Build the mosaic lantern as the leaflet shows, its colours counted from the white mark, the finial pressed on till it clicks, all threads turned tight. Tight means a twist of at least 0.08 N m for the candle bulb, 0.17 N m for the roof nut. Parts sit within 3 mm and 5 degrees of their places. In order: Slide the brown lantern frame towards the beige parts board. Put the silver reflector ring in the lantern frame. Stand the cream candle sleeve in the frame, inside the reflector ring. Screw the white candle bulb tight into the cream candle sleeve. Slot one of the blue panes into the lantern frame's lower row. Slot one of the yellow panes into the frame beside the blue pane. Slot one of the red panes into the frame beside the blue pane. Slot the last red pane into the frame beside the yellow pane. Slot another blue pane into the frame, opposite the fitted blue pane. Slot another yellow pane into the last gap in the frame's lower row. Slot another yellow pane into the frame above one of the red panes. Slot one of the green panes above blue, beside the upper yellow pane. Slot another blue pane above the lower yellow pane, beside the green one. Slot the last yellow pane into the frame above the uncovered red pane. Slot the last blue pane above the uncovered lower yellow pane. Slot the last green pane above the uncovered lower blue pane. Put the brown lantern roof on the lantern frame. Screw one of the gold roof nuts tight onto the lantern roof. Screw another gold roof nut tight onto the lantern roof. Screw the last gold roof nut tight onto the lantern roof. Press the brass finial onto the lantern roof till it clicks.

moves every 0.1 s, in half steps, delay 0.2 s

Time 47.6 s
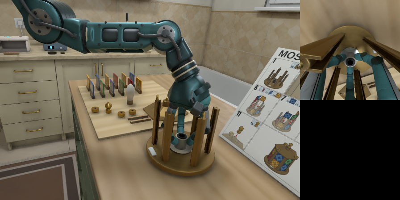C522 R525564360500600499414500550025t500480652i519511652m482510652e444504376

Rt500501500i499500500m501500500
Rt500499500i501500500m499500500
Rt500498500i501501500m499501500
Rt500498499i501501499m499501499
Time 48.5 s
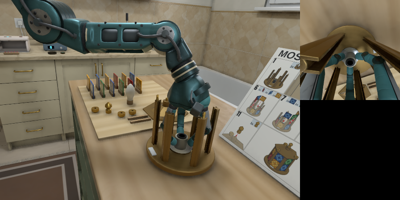C522 R525564360500600499414500550039t500472652i524514652m476514652e444504376

hold
hold
R502486499
R502458499
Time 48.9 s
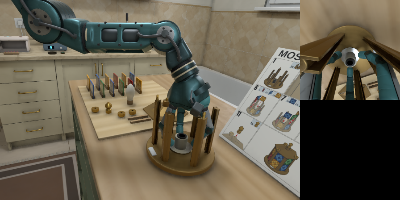C522 R525564360500600499414500550049t500467652i528516652m471517652e444504376

R500430500
R500414500
R501406502
R501402502
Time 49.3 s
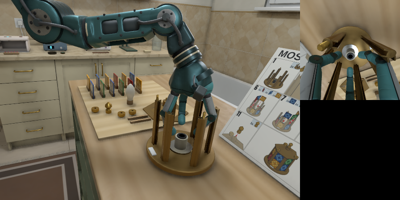C522 R525552360500600499414501550049t500467652i528516652m471517652e444504376

R494408511
R482420531
R465444562501498502500
R448472595
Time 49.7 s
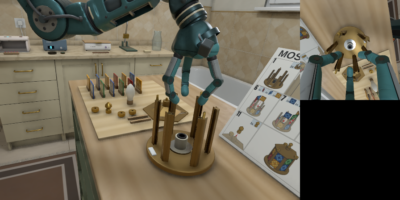C522 R524532362501600499414501550050t500467652i528516652m471517652e447502376

R435496615501496502500
R431510621501496502500
R432516619501496502500
R434520618501496502500
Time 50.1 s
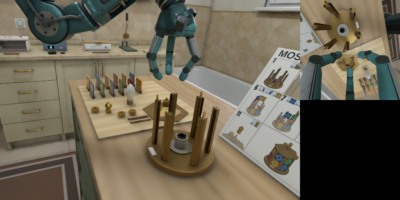C522 R512529384501600499412501548050t500467652i528516652m471517652e440506385

R434522618501496502500
R433524616501496502500
R435530615
R437538610503496501500
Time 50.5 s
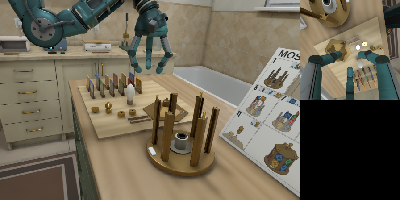C522 R498532408501600499411501546050t500467652i528516652m471517652e430509393

R449548592
R465560562
R481558534501498502500
R492542512
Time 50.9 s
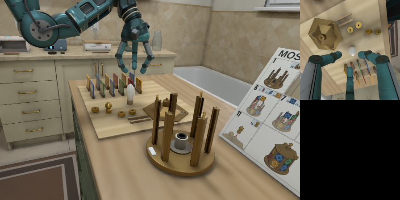C522 R487542427501600500410501544050t500467652i528516652m471517652e424511397

R499524503
hold
hold
hold
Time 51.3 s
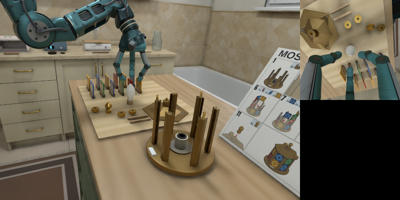C522 R486547429500600500410500543050t500467652i528516652m471517652e422511397

hold
hold
R500520494
R498536490
R496548491
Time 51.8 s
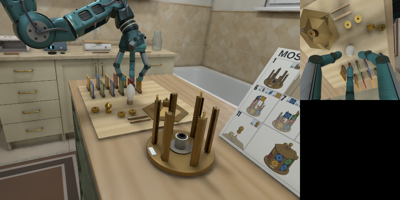C522 R486548428500600500410500543050t500467652i528516652m471517652e422511396

R498548496
R500542500
R501528502
R501514502
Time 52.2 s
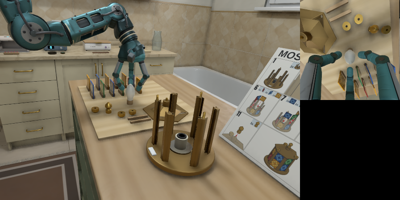C522 R486557427499600500410500544050t500467652i528516652m471517652e420512394

R500506500
hold
hold
hold
Rt500504500i496498500m504498500
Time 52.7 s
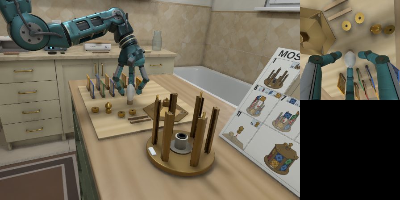C522 R486559427500600500410500543050t500467652i528516652m471517652e419512394

hold
Rt500504500
Rt500504500i496498500m504498500
Rt500504500i496498500m504498500
Rt500504500m504498500
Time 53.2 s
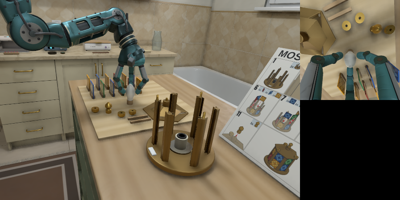C522 R486559427500600500410500543040t500471652i524514652m475514652e419512394

Rt500504500i496498500m504498500
Rt500504500i496498500m504498500
Rt500504500m504498500
Rt500504500i501500500m499500500
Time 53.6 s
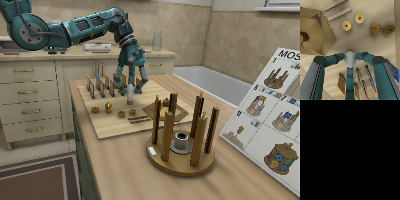C522 R486559427500600500410500543030t500477652i520512652m479512653e419512394

Rt500504498i493496497m507496497
Rt500510495i485491492m515491492
Rt500514492i479488488m521488488
Rt500514493i480489489m520489489
R500486500t500513494
R502456499
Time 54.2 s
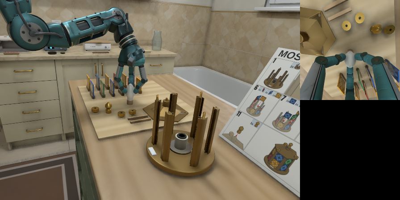C522 R486559427500600500410500543026t500479651i519511651m481511651e419512394

R511428485499502498500
R526412457
R542416429500502500500
R553426409501504502500
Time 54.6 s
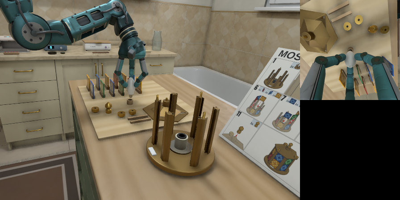C522 R487548425501600500410501544026t500479651i519511651m481511651e422512395

R560438398
R564446394498504501500
R566450393
R565450391500504500500
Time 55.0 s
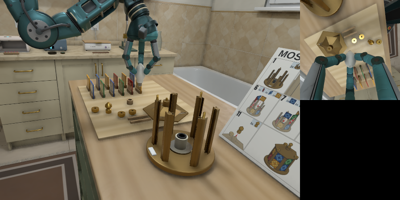C522 R498533406500600501411500546026t500479651i519511651m481511651e431509391

R563452390500504500500
R565454389
R567460388497504499500
R565468389
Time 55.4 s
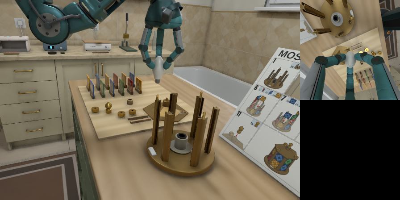C522 R511522384499600501412499548026t500479651i519511651m481511651e445503384

R554492406499504498500
R538526435
R520552466
R507564491
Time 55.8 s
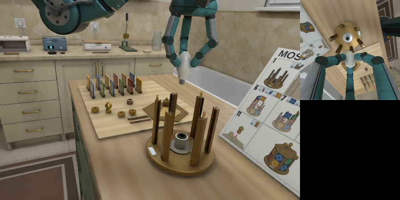C522 R524518362499600500414499550026t500479651i519511651m481511651e454498375

R500568500
R499570503
R501568502m519490490
R500568500500502500500m519490490
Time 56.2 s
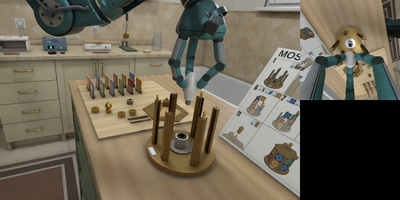C522 R525530360500600500414500550026t500479651i519511651m481511651e449500375

R500560500m519490490
R498550501m520490490
R499536503m520490490
R501522502m520490490
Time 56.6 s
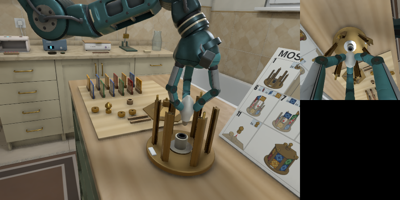C522 R526543360499600500414499551026t500479651i519511651m481511651e447502375

R500510500m520491490
Rm520491490
Rm520491490
Rm520491490
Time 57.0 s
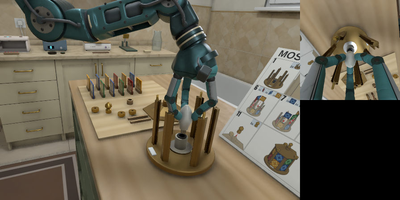C522 R525547360499600500414500551026t500479651i519511651m481511652e446503375

Rm520491490
Rm520491490
Rm520491490
Ri480490490m520491490
Ri480490490m520491490
R500504500i480490490m520491490
R500506500500498500500i480490489m520491489
R498508501i480490489m520491489
R498510501i480490489m520491489
R501512502m520491490
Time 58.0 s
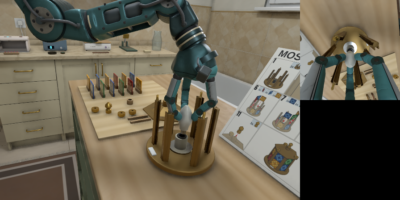C522 R525547360500600500414500551026t500479651i519511652m481511652e446503375

R501514502m520491490
R500510500m520491490
R500506500i480490489m520491489
Ri480490489m520491489
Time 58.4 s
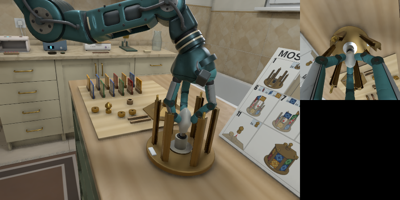C522 R525549360499600500414500550026t500479651i519511652m481511652e445503375

Ri480490489m520491489
Ri480490490m520491490
R500504500i480490490m520491490
R500508500i480490489m520491489
R500508500500518500500i480490489m520491489
R500506500500550500500i480490489m520492489
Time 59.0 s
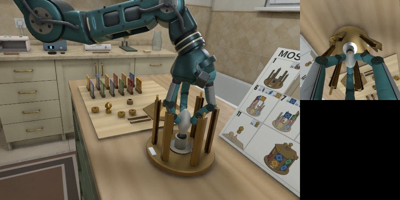C522 R525550360500600500414500550026t500479651i519511652m481511652e445503375

R500506500500576500500i480490490m520492490
R500506500500586500500i480490490m520492490
R500506500500588500500i480490490m520492490
R501506502498586501500i480490490m520492490
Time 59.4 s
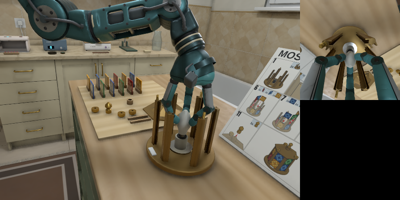C522 R525550360500600500438500579026t500479651i519511651m481511651e450500377

R501506502499586503500i480490490m520492490
R501506502501586502500i480490490m520492490
R500506500500568500500i480490490m520492490
R500504500500536500500i480490490m520492490
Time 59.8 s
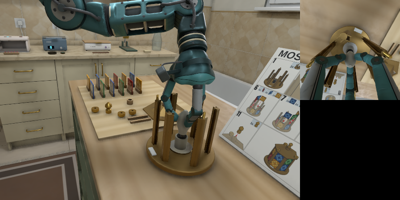C522 R525550360500600500495500600026t500479651i519511651m481511651e460493379

Ri480490490m520492490
R503504501501500502500i480490490m520492490
Ri480490490m520492490
Ri480490490m520492490
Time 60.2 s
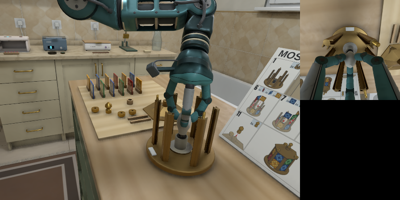C522 R525550360500600500519500598026t500479651i519511651m481511651e462490378

Ri480490489m520492490
Rt500506498i489495496m511496496
Rt500501500i499500500m501500500
R500500500t500499500i501500500m499500500
R501492502
R491488510
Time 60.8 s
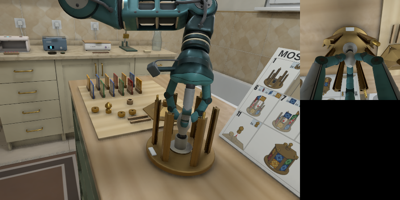C522 R525550360500600500518500598028t500478652i520511652m480511652e462490378

R473492524
R472500516
R488504487t500502499
R509502459
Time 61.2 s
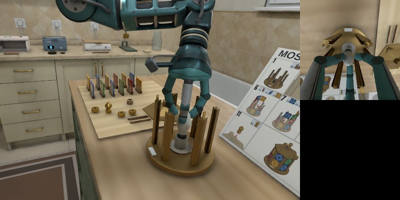C522 R522548363500600500518500598030t500476652i520511652m480512652e458494380

R518504445m503498499
R523506460m507496498
R528506495m508495497
R533502528m503498499
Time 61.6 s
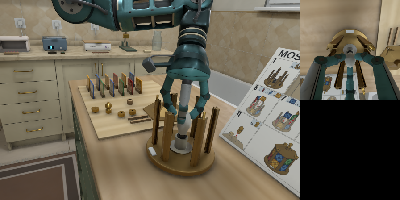C522 R524548356500600500518500598031t500478651i520511652m477513653e461491376

R538502545m501500500
R526504543i493496498m499501501
R496506528i492495497
R464506513i497498499
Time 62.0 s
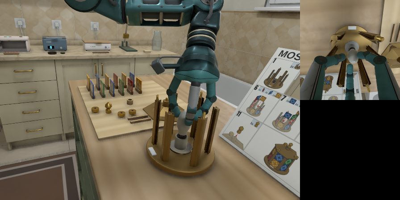C522 R529548361500600500518500598030t500478651i523514653m482511651e467485379

R441504509i499500500
R445506503t500506499i501501501
R477504486t500508498
R508504462
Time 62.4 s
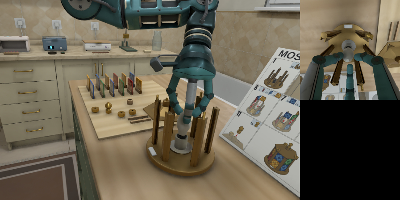C522 R522548363500600500518500598030t500474652i519511651m481511652e459494380

R521508446t500501500m503498498
R525508455t500499500
R526504489m506496497
R532500526
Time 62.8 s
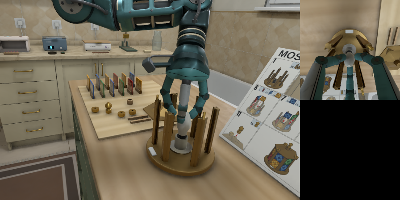C522 R524549357500600500518500598029t500480651i520511652m477513653e462491376

R538500545i495497498m501500500
R526502543i492495497
R495506526i491495497m499501501
R462508513i497498499
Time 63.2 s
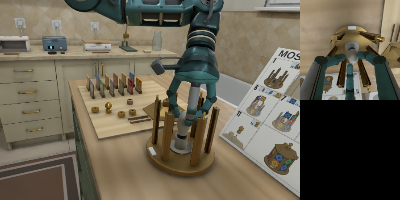C522 R529548361500600500518500598030t500479651i523513653m481511651e467484379

R442506511i501500500
R443508504t500505499
R477506486t500508498
R508504462
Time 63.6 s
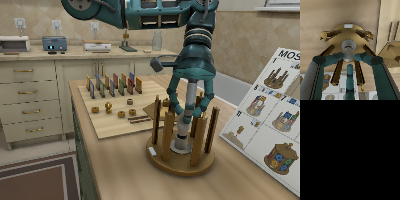C522 R523549363500600500518500598030t500474652i519511651m481511651e459494380

R521506446t500501500
R525506455t500499500m506497498
R528506489m507496498
R532500526m503498499
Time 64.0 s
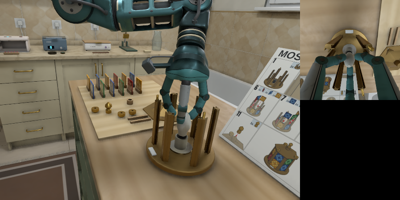C522 R524549357500600500518500598030t500480651i520511651m477513653e461491376

R536500546i495497499m501500500
R525502544i492495498m499501500
R496506528i491495498
R464508513i497498499
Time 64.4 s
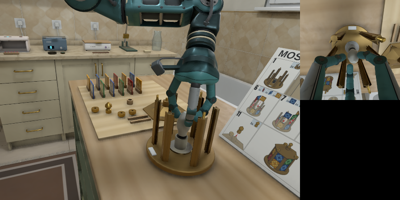C522 R529548361500600500518500598030t500479651i523513653m482511651e467484379

R442506511i501500500
R443508504
R477506486t500507498
R508504462
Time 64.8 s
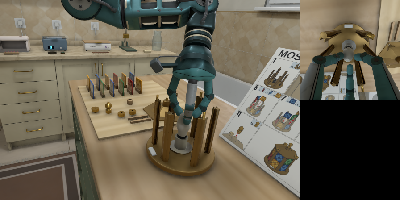C522 R523549363500600500518500598030t500474652i519511651m480511651e458494380

R521506446t500501500
R526506457t500499500m505497499
R528504489m506496498
R532500526m503498499
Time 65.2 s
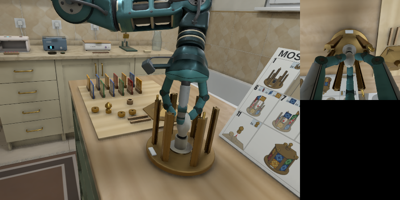C522 R524549357500600500518500598030t500479651i520511652m477513652e461491376

R536502546m501500500
R525504544i492496498
R495506526i492495498m499501501
R464506513i497498499
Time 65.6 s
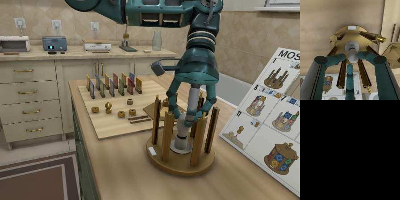C522 R529549361500600500518500598031t500478651i523514653m481511651e467484379

R444506510i501500500
R445506503t500505499
R477504486t500508499
R508504462t500503499
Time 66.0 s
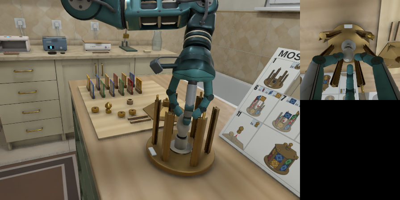C522 R523549363500600500518500598031t500474652i519511651m480512652e459494380

R522508448t500500501m503498498
R526508457t500499500m506497498
R527504491t500499500m507496497
R531498524m503498499
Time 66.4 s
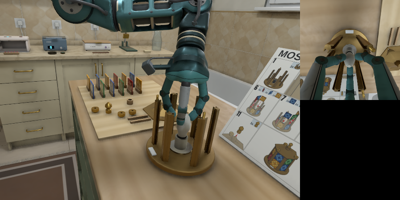C522 R524550357500600500518500598031t500479651i520512652m477513653e462491376

R538500545i495497499m500500501
R526502543i492495498m499501501
R494506528i491495497
R462508513t500499500i497498499
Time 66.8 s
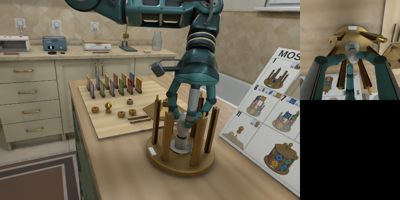C522 R529549361500600500518500598031t500478651i524514653m481511652e468484379

R441506509t500501500i501500500
R450508503t500504499
R494504492t500507499
R525502481
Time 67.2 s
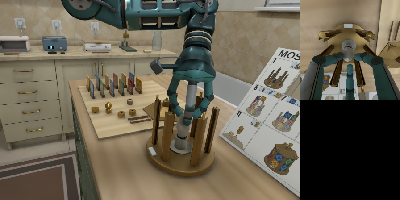C522 R523550363500600500518500598031t500474652i519511651m480511652e459493380

R524504484t500501500
R511506491
hold
hold
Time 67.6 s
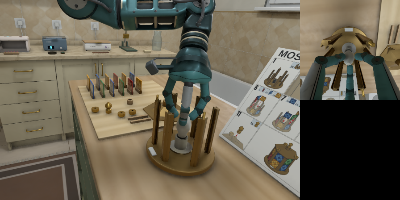C522 R525550360500600500518500598029t500478652i520512652m480512652e462490379

Rt500499500
Rm499500500
Rt500498500i501501500
R503506497t500498501i501501501
